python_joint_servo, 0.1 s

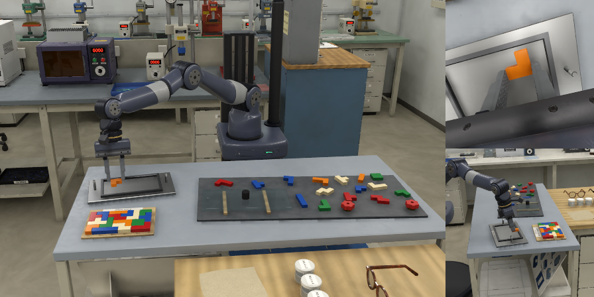R joints 49 70 23 11 80 -59, 544 -499 61, 22 4 -98, 15 -99 0, 34. Torso joints 424. Base. Camera 1925 -285 716, -92 9 -38, 10 99 0
arm.servo_j([0.859, 1.228, 0.401, 0.191, 1.398, -1.034])
arm.gripper.move(0.034)
torso.move(0.424)
base.move(0.000, 0.000, 0.000)

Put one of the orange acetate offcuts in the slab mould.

arm.servo_j([0.857, 1.222, 0.410, 0.190, 1.393, -1.033])
arm.gripper.move(0.030)
base.move(0.002, -0.027, 0.002)
